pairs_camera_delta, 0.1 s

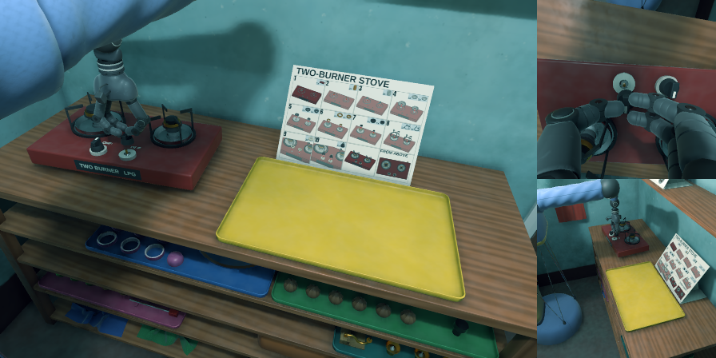R -397 -127 1013, -5 79 61, -98 -16 13, 5, tips 0 -15 159, 15 12 160, -15 12 160. Base. Camera 677, 5 -79 -61

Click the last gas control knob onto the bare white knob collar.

position x=+0 y=+5 z=-4 grip=-4 thumb thumb_x=+0 thumb_y=+9 thumb_z=-7 index index_x=+0 index_y=-8 index_z=-5 middle middle_x=+0 middle_y=-8 middle_z=-4 | base forward=+0 left=+0 turn_left=+0.0
